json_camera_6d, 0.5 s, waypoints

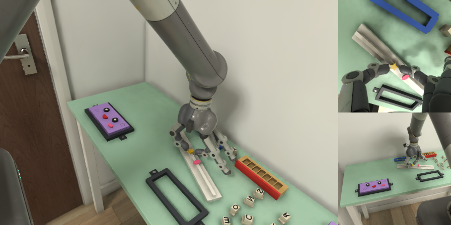R 72 124 689, -7 83 56, 87 32 -36, 23, tips 0 -24 158, 30 124 157, 0 22 160, -30 123 159. Camera 509, 7 -83 -56
{"arm": {"position": [0.072, 0.124, 0.689], "rotation": [0.480, -0.462, 0.746, 0.874, 0.321, -0.364], "gripper": 0.023, "thumb": [0.000, -0.024, 0.158], "index": [0.030, 0.124, 0.157], "middle": [0.000, 0.022, 0.160], "ring": [-0.030, 0.123, 0.159]}}

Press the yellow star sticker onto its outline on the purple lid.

{"arm": {"position": [0.072, 0.123, 0.689], "rotation": [0.481, -0.462, 0.745, 0.874, 0.321, -0.365], "gripper": 0.012, "thumb": [0.000, -0.022, 0.158], "index": [0.030, 0.125, 0.157], "middle": [0.000, 0.012, 0.160], "ring": [-0.030, 0.125, 0.157]}}
